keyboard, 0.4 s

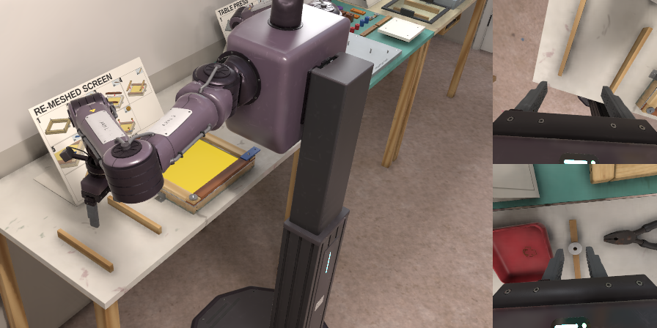R 47 1092 1876, 1 100 0, 81 -1 -59, 36. L -277 964 1049, 0 100 0, 36 0 93, 90. Base. Camera 1131, 4 61 79, 100 -7 0

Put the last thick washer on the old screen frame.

R> f17
